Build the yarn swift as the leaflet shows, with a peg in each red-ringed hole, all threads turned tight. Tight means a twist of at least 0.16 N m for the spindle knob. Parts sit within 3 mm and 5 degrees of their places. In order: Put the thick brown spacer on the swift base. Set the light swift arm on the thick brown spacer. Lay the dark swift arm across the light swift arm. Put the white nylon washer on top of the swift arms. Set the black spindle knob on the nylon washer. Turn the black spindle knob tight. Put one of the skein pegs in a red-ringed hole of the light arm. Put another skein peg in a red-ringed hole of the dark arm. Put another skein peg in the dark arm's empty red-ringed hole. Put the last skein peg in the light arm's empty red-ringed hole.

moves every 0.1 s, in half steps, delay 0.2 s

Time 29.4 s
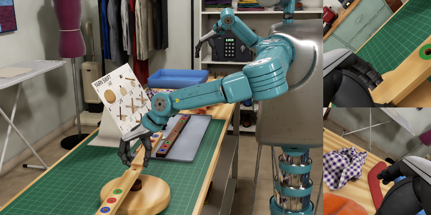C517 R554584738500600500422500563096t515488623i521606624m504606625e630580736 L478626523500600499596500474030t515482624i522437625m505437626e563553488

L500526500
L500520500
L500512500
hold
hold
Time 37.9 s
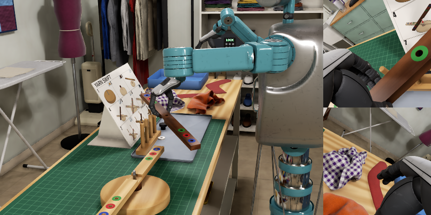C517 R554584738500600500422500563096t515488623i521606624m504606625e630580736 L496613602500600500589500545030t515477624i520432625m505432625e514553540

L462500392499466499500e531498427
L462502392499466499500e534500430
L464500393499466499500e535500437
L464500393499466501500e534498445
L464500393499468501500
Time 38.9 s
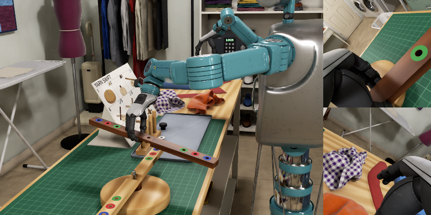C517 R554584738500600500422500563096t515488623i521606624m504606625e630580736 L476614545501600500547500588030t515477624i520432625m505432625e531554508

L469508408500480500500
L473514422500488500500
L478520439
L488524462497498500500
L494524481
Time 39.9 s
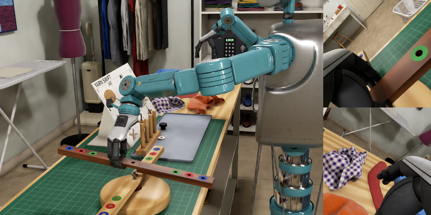C517 R554584738500600500422500563096t515488623i521606624m504606625e630580736 L467620517500600499529501596030t515477624i520432625m505432625e535556504

L503502503
L505506506500502500500
L504510504
L501514501
L500518500
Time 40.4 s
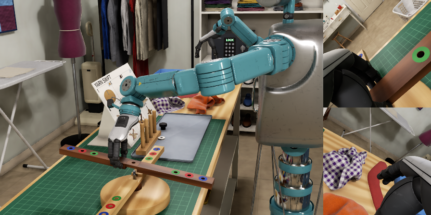C517 R554584738500600500422500563096t515488623i521606624m504606625e630580736 L467621518500600499530501595030t514478624i521433625m505432625e535556504

L500520500
L501522501
L501524501
L501520499
L500514500
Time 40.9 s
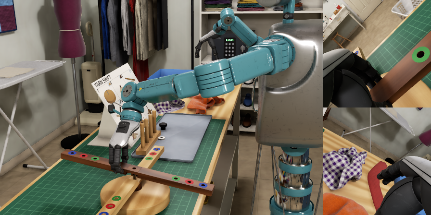C517 R554584738500600500422500563096t515488623i521606624m504606625e630580736 L467627518500600499530501595030t514478624i521433625m505432625e534557505

L500510500t504470491i499519494
L500508500
L500508500
L500508500
L500508500
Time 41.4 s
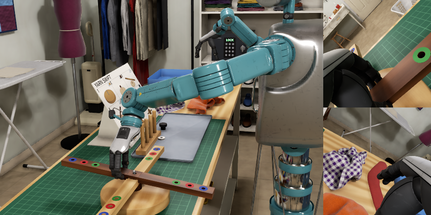C517 R554584738500600500422500563096t515488623i521606624m504606625e630580736 L467631518500600499530501595030t515478624i521433625m505432624e534558506

L500510500
L500510500
L501512499
hold
L500510500
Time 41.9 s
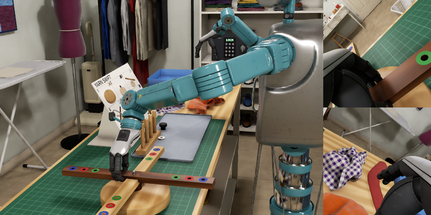C517 R554584738500600500422500563096t515488623i521606624m504606625e630580736 L467632518500600499530500595030t515478624i521433625m505432624e533558506

hold
hold
L499500499500500500500
hold
hold
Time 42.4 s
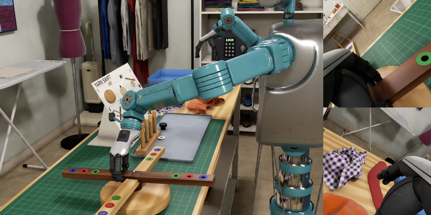C517 R554584738500600500422500563096t515488623i521606624m504606625e630580736 L467632518500600500530500595030t515477624i521433625m505432624e533559506

hold
L500500500500500500500
hold
hold
hold
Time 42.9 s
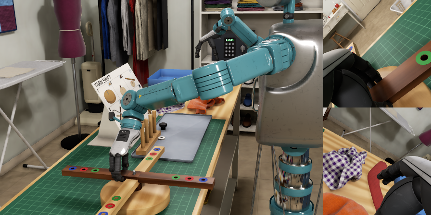C517 R554584738500600500422500563096t515488623i521606624m504606625e630580736 L467632518501600500530500595030t515478624i521433625m505432624e533558506

hold
L500500500
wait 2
L500500500
Lt502481495i499512496m500506498
Lt500497500i500502500m500501500
Lt500501500i500499500m500499500
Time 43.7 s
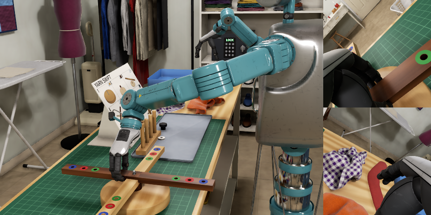C517 R554584738500600500422500563096t515488623i521606624m504606625e630580736 L467632518501600500530500595030t515478624i521433625m505432624e534558506

Lt500501500i500499500m500499500
Lt500501500i500498500m500498500
Lt500502500i500498500m500498500
Lt500506500i500491500m500492500
hold
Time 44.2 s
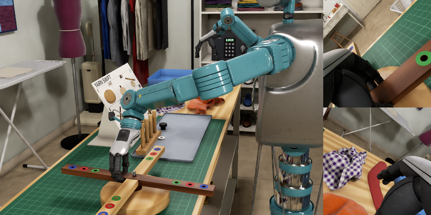C517 R554584738500600500422500563096t515488623i521606624m504606625e630580736 L467632518500600500530500595035t514480624i521430626m505430624e534558506

Lt501503500m500495501
hold
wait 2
L500502500t500503500i500497500m500496500
L501502501t500504500i500496500
L501490501499500501500t500503500m500496500
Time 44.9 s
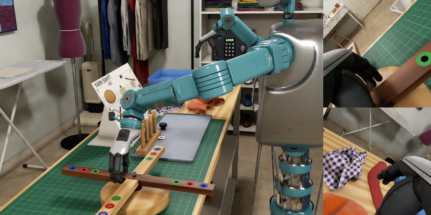C517 R554584738500600500422500563096t515488623i521606624m504606625e630580736 L467632518500600500530500595049t515486624i521421626m504421625e534558506

L500476500
L500462500
L500454500
L499454501
L500462500
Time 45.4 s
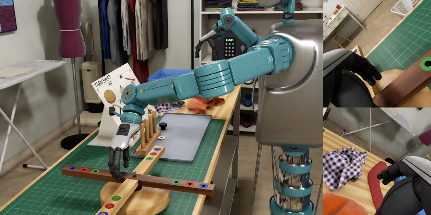C517 R554584738500600500422500563096t515488623i521606624m504606625e630580736 L467625518500600499530501595055t515488624i521418626m504418625e535557505

L500478500
hold
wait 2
Lt500501500i499499500m500501500
Lt500506501i498493501m500512495
Lt500514501i496485501m500530480
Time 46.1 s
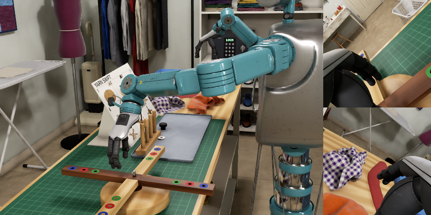C517 R554584738500600500422500563096t515488623i521606624m504606625e630580736 L467620518500600499530501595056t515488624i521418626m504418625e536556504

Lt500520499i495483499m501534462
Lt500517498i496485497m502524460
hold
hold
Lm500501494
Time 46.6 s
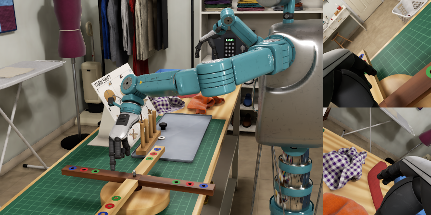C517 R554584738500600500422500563096t515488623i521606624m504606625e630580736 L467620518500600499530501595069t515510624i516397625m506456581e536556504

Lt500501500m500500495
hold
L501498507t500490501i500505501
L504496520t500488501i499511501
L509496537t500487501i499512501
